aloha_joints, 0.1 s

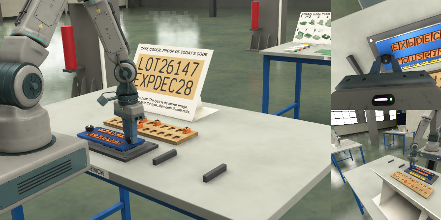R joints -10 34 -23 134 42 18 -33, 410 -62 51, 0 -1 -100, 29 96 -1, 28. Torso joints 613. Base. Camera -540 -918 535, 76 57 -29, 59 -81 -5
[-0.179, 0.600, -0.396, 2.338, 0.737, 0.318, -0.570, 0.26, 0.613, 0.000, 0.000, 0.000]

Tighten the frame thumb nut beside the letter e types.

[-0.268, 0.618, -0.502, 2.343, 0.882, 0.355, -0.226, 0.00, 0.614, 0.000, 0.000, 0.000]
